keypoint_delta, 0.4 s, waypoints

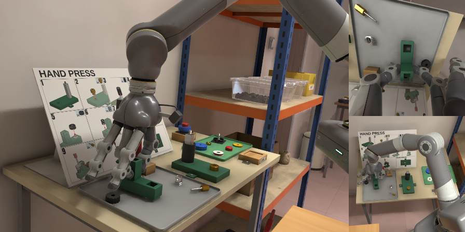R -66 279 697, -2 100 -3, -49 -4 -87, 21, tips 0 -24 175, 30 112 168, 0 20 178, -30 112 167. Camera 343, 2 21 98, 100 -9 0

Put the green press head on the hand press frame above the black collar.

R500464500493499488507501512t500523491i500489506m500464482r500487508
